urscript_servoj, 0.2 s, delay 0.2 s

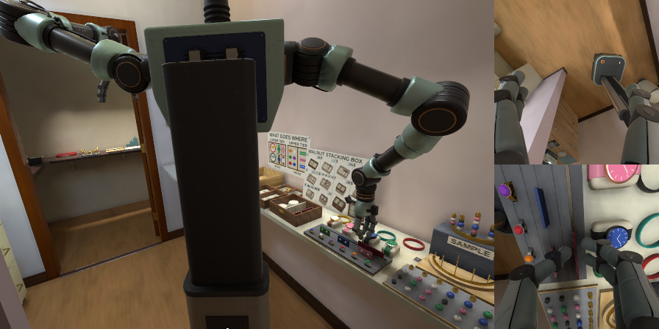R joints -52 57 105 38 -46 80, 174 -475 71, 4 -6 -100, 53 -85 8, 13, tips 0 -16 145, 12 14 146, -12 14 146. L joints 12 115 104 -63 96 -78, 385 487 613, 0 0 -100, 0 -100 0, 126, tips 0 75 145, 12 -74 147, -12 -74 147. Torso joints 935. Base. Camera -601 -89 569, 96 5 -26, 4 -100 -5
servoj([-0.9154, 0.9910, 1.8406, 0.6613, -0.8105, 1.3879]) # right
rq_move(229) # right
set_thumb([0.000, -0.016, 0.145]) # right
set_index([0.012, 0.014, 0.146]) # right
set_middle([-0.012, 0.014, 0.146]) # right
servoj([0.2018, 2.0080, 1.8074, -1.1008, 1.6687, -1.3555]) # left
rq_move(0) # left
set_thumb([0.000, 0.075, 0.145]) # left
set_index([0.012, -0.074, 0.147]) # left
set_middle([-0.012, -0.074, 0.147]) # left
set_torso([0.935])
set_base([0.000, 0.000, 0.0000])

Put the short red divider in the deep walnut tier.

servoj([-0.9254, 0.9891, 1.8237, 0.6646, -0.7877, 1.3506]) # right
set_thumb([0.000, -0.015, 0.145]) # right
set_index([0.012, 0.014, 0.147]) # right
set_middle([-0.012, 0.014, 0.147]) # right
servoj([0.2028, 2.0072, 1.8078, -1.1016, 1.6696, -1.3551]) # left
